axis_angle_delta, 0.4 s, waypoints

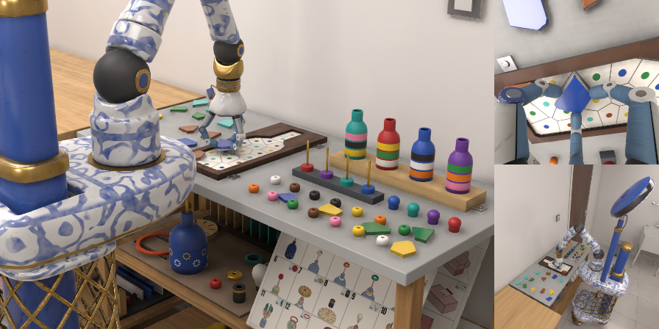R 447 120 23, -1 2 -100, 73 -68 -2, 44, tips 0 -32 134, 25 14 132, -26 14 132. Base. Camera -812 -1275 708, 64 67 -36, 72 -69 0

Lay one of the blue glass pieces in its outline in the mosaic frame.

position: 0.0 0.0 0.0; rotation: -0.97 -0.16 0.16 0.8; gripper: 4.0; thumb: 0.0 0.1 0.0; index: -0.3 0.0 -0.1; middle: 0.3 0.0 -0.1
base: 0.0 0.0 0.0
